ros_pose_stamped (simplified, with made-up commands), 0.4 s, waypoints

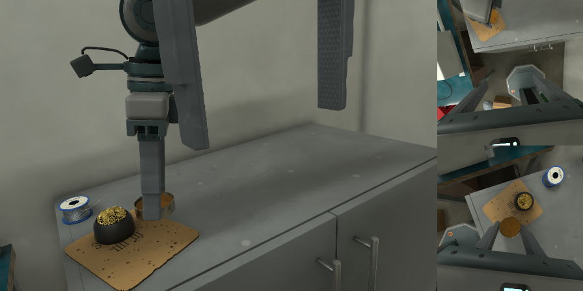R 611 219 72, 6 13 -99, 90 -43 0, 59. L 382 175 231, 0 0 -100, 0 -100 0, 128. Camera 196 329 286, 83 -46 -32, -51 -85 -10
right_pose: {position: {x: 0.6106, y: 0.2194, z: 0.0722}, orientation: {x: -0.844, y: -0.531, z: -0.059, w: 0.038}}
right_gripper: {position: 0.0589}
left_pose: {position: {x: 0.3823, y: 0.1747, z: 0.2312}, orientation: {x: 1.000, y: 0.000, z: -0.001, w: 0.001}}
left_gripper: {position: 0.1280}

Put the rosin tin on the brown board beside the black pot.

right_pose: {position: {x: 0.6094, y: 0.2182, z: 0.0495}, orientation: {x: -0.844, y: -0.531, z: -0.059, w: 0.038}}
right_gripper: {position: 0.0491}
left_pose: {position: {x: 0.3823, y: 0.1747, z: 0.2312}, orientation: {x: 1.000, y: 0.000, z: -0.001, w: 0.000}}
